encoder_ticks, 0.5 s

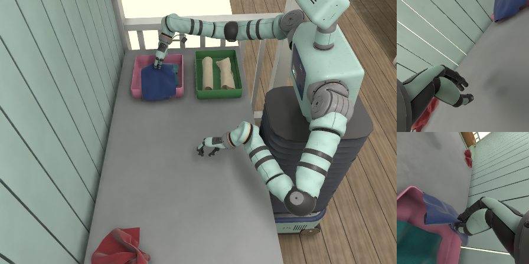R joints 59 42 -17 63 100 -89 -39, 659 -268 147, 29 -7 -95, 32 95 2, 1, tips 13 29 105, 18 42 106, 3 43 105. L joints 32 61 -45 134 35 -85 91, 454 195 81, 28 0 -96, -95 14 -27, 18, tips 13 -24 104, 18 -55 105, 3 -55 105. Torso joints 238. Base. Camera 483 920 1067, 0 -65 -76, -100 2 -2
2724,2522,1853,2763,3189,1033,1607,1,13,29,105,18,42,106,3,43,105,2414,2740,1537,3574,2448,1080,3080,18,13,-24,104,18,-55,105,3,-55,105,238,0,0,2048

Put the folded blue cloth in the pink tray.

2700,2529,1860,2769,3170,1054,1577,0,13,32,104,17,41,105,4,41,104,2414,2740,1537,3574,2448,1080,3080,18,13,-24,104,18,-55,105,3,-55,105,238,0,0,2048
